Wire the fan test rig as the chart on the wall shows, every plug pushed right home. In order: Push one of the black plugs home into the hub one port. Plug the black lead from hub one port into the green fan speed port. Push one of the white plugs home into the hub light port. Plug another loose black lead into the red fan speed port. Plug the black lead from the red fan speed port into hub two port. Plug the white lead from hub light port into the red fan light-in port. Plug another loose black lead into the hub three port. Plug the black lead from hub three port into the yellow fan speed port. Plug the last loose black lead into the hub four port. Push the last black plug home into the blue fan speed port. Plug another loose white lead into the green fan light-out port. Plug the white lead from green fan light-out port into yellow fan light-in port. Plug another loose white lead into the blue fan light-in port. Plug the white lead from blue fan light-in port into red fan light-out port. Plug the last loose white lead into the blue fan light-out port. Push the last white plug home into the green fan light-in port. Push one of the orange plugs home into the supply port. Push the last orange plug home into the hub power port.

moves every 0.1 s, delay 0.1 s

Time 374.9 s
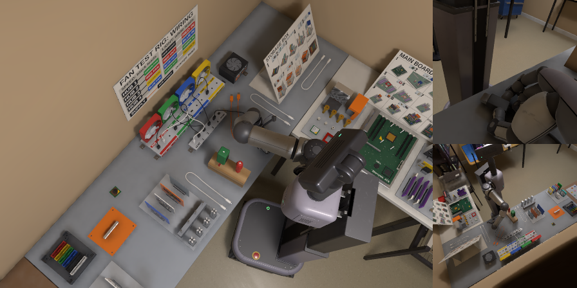C569 R584913410560579490483500401004t515528590i515552592m506536559r492534553e541826392

Rm500500497r500500498
R500501499
Rt505529472m500500497r500500498
hold
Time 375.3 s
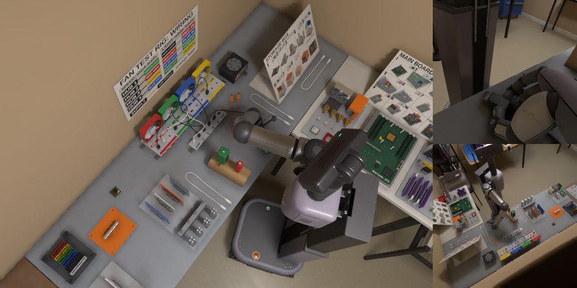C569 R584913410560579490483500401003t516530591i515553592m506537556r492534551e541826392

hold
R500501499i509467469m500501499r500501498
hold
hold
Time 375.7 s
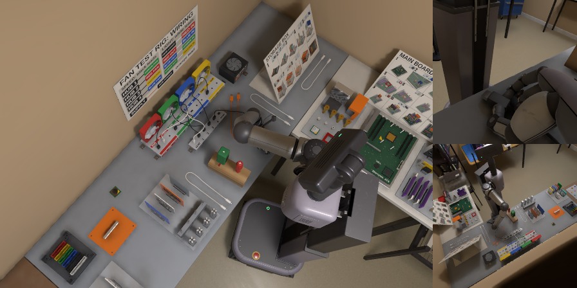C569 R584913410560579490483500401002t518531590i515554592m506537554r492534549e541826392

hold
R500501499500500500500r500501499
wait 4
R498490500501501503500
R495477502501502507500
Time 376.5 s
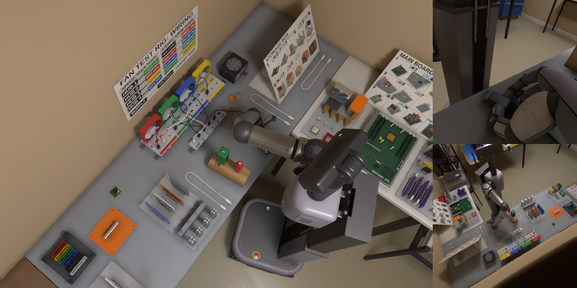C569 R585913410560579489483499401003t518531590i515554592m506537553r492536547e542826393

R491458504502504512500t502527476i509467471m500501499
R488445505502505516500t501524480i508469476m500501498r499501499
R486434506503506519500t501521484i507471480e504430502
R483429507503506521500t500518487i506474484m500501498r500501498
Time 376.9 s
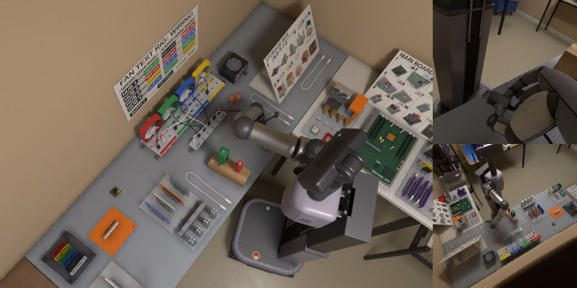C569 R582903411550586489480500402003t518531590i514555592m506538552r492536547e540814393

R474432511504507523500i506474483m500500499r500500499
R463441516505508525500t501523482i507472479m500500501r500500501
R450459521506509526500t502527478i508472476
R440476525506509525500t502529474i508470472
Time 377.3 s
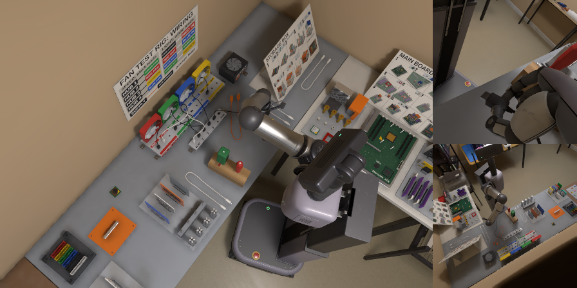C569 R573881415526596492472499404004t518529591i515552593m506539551r491537545e544791392

R434490528506508524500t503531471i509469469m500499501
R432496529507508523500
R431499529508508523500i509468468
R431499529508508523500t503528472
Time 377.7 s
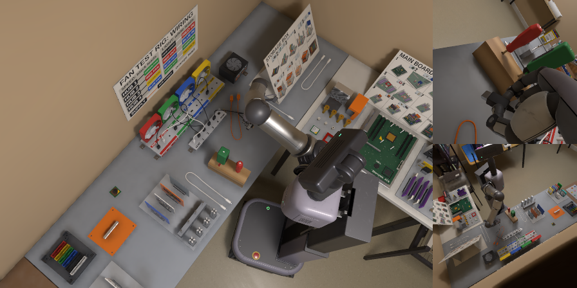C569 R551875426498600499463498407003t518531591i514554593m506538552r491537547e549784395

R431500529509508523500
R431500529509508523500
R431501528510508522500
R431501528510508522500t503527474
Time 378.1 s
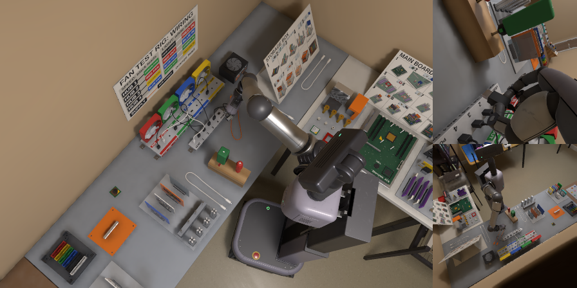C569 R528875437473596510456497410002t518532590i514555592m506538553r491537547e550785399

R431504528511508523500
R432509527512509523500
R438524525513509524500
R446539521513510524500
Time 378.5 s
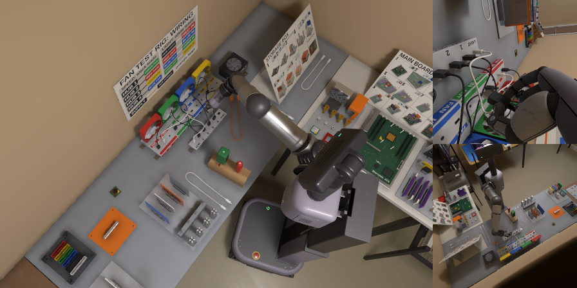C569 R504876448452584525449496414002t518532590i514555592m506538553r491537547e551792404

R461549515512509521500
R475550510511508517500
R487543505509506513500
R494533502507504509500
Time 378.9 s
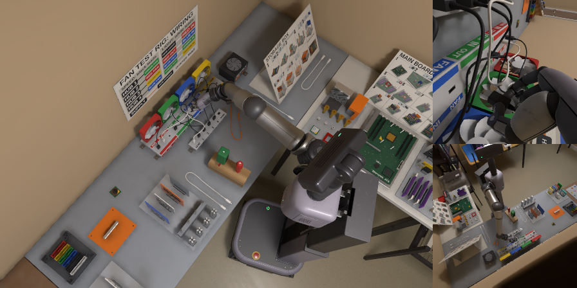C569 R490887455438568540442495418002t518532590i514555592m506538553r491537547e550808409

R497520500504503505500
Rt502525478i509467472
Rt501522481i508469477m500501498r500500499
R501500499t500519486i506472482r500501498
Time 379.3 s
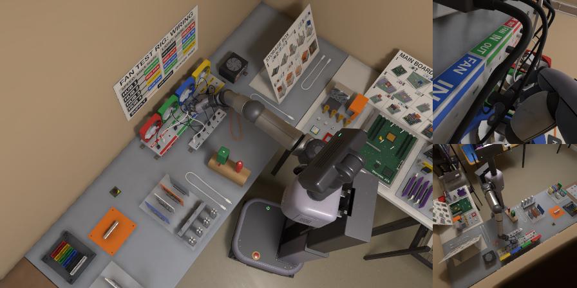C569 R487897457434558548439496421002t518532590i514555592m506538553r491537547e551816410

Rt499515489i505475486
Rt499513490i505477487r500500499
Rt500516489i505478487m500500501r500500501
hold
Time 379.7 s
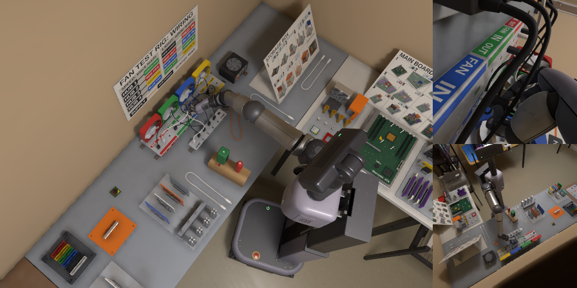C569 R487898457434558548439496421004t517529591i515552593m506539551r491537545e551817410

R501499499501499500500
R501501497504498500500
R502503496506496499500
R502504496506497499500
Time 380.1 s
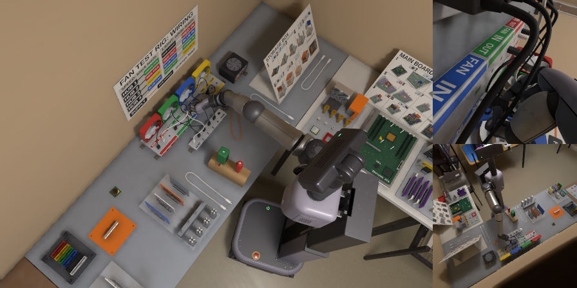C569 R487898457434557548439497421005t518527591i515551593m506539552r491537546e551817410

R501504497
R500503498
R499502498
R499501499
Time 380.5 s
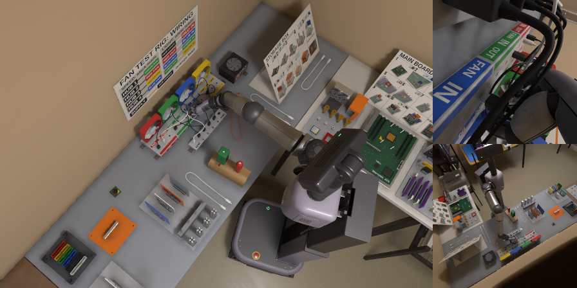C569 R487899456433556549441501419005t518527591i515551593m506539552r491537546e551818409

R499501499
R500501499499500501500
R501502500497500501500
R502502500496500502500t500522486i505477483m500499501r500499500
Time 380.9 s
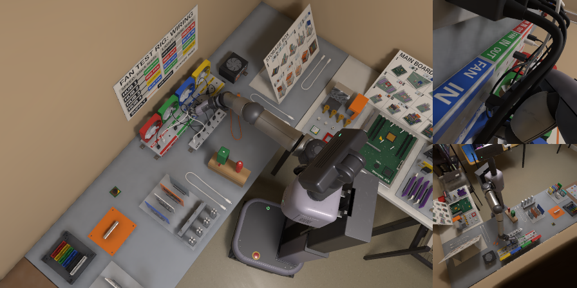C569 R486900456433555549441501419005t517527591i515551593m506539552r491537546e551818409

R502503501496500502500t501525483i506475480
R502503501497500502500t502527479i507473476
Rt503530476i508471472
Rt504531473i509469469
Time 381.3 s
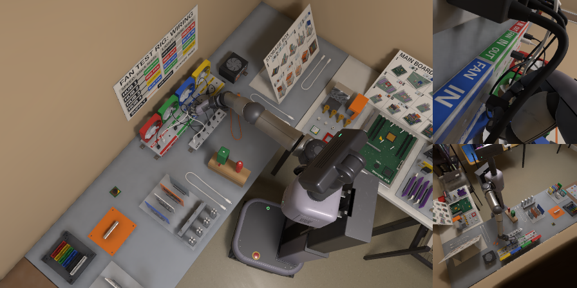C569 R487900456431556547442496419004t516528591i515551593m506538553r491536546e552820411

Rt505532471i510468467
Ri510467466
Rt505529472
hold
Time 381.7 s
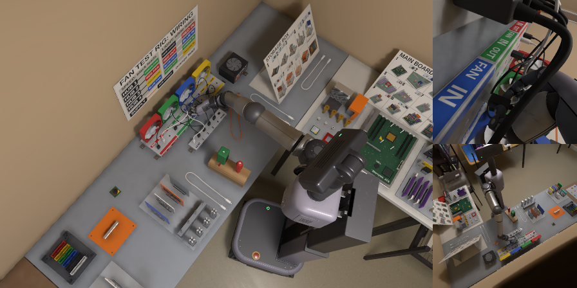C569 R487900456431556547442495419002t515531590i514555593m506538553r491536546e552821411

R500500498
R500499499
R500498499
R500497499
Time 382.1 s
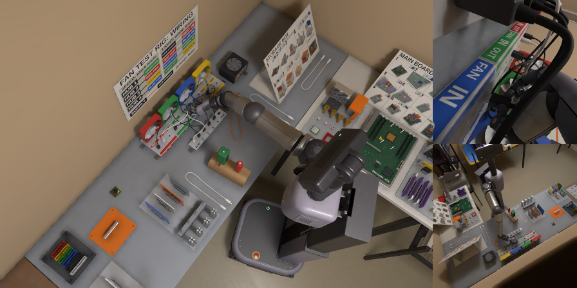C569 R487900456431556547441496419002t515532589i514556593m506538553r491536546e552821411

R500496499t505526476i509465469
Rt504523480i508466474m500501499r500501499
R501496499t503520484i507469478m500501498
Rt503517488i506472483
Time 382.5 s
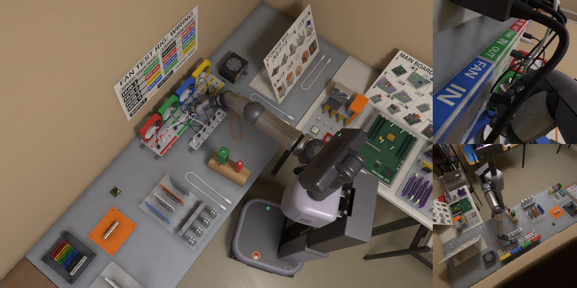C569 R487900456431556547442496419002t515532590i514556593m506538552r491536546e552820411

R501497499t502513491i505475487
Rt502515490m500500501
hold
hold
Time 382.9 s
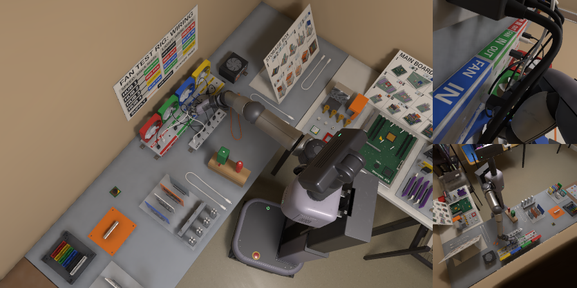C569 R487899456431556547442496419005t516528591i515551594m506539551r491537546e552819411

R499499496501500499500m500499501r500500501
R499499494503501498500
R499499494
hold
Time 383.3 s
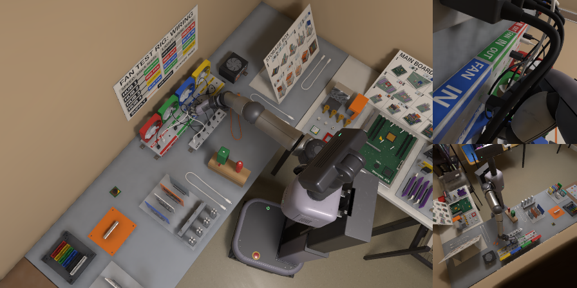C569 R487899455432556548441498419004t516528591i515551594m506538552r491537546e551819410

R500500498
R500501499
R499501499
R499501499
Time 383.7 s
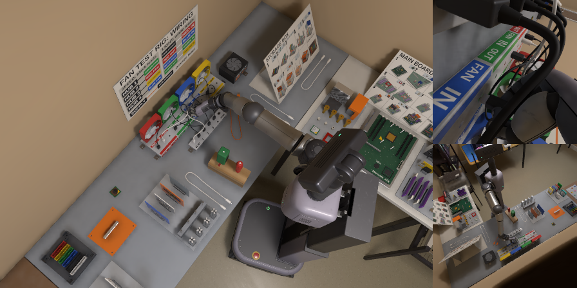C569 R486900455433556548441499419004t516527591i515551594m506538552r491537547e551818409

R500500499499500500500
R501501499
R502501500498500501500
R502502500498500502500
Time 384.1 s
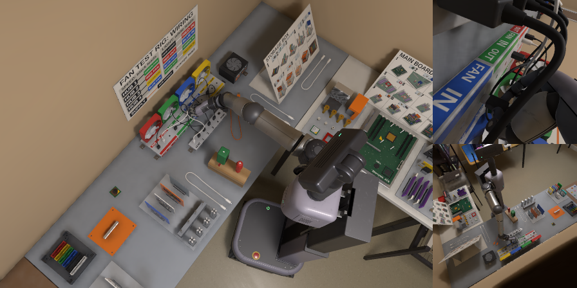C569 R486900455433556548441498419004t516527592i515551593m506538552r491537547e551819410

Rt502522485i506477483
Rt502525482i506475479
Rt503528479i507473476
Rt504530475i508471472
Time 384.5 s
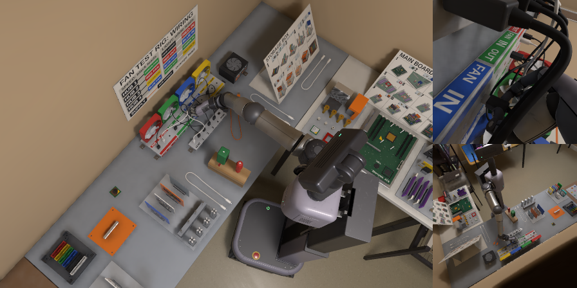C569 R486900455432556547441495419004t516527591i515551593m506538552r491537547e551820410

Rt505532472i509469469
Rt505532470i509469467
Ri509468466
hold
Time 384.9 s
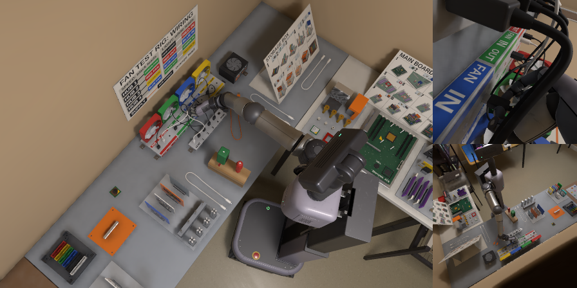C569 R487900455432556547441495419003t515530591i515554593m506538552r491537547e551820410

R500500499499501501500
R499501499497500502500
R499503499496498502500
R500504500496496502500t506528474
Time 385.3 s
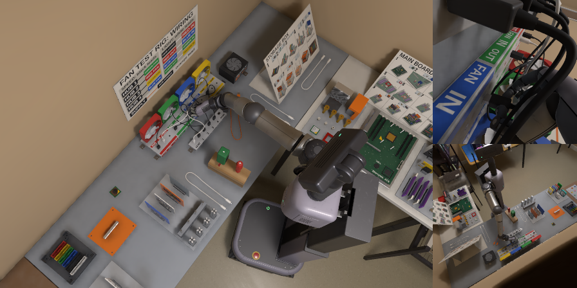C569 R486901455431556546441493420002t514532589i515556593m506538552r491537547e552821410

R500505500496503502500
R499506499497511502500
R499505499498506502500
R499505499498495501500
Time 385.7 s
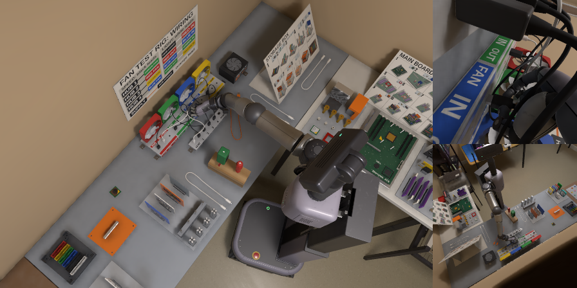C569 R486902456432556547437488423001t511533589i515557593m506538552r491537547e553823411

hold
R499505499499496500500
hold
R499505498500501500500
